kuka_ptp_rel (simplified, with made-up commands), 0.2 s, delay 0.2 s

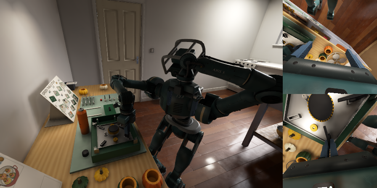R joints 106 19 -93 89 -74 93 138, 455 -38 135, -1 -1 -100, -93 -38 1, 4. L joints 155 41 -111 106 142 -102 62, 308 171 327, 0 0 -100, 0 100 0, 110. Torso joints 313. Base. Camera 777 419 618, -62 -67 -42, -74 67 2

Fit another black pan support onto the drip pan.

R: PTP_REL {A1 -0.04, A2 0.00, A3 0.01, A4 -0.01, A5 -0.11, A6 -0.12, A7 -0.03}
R: GRIP(0.5)
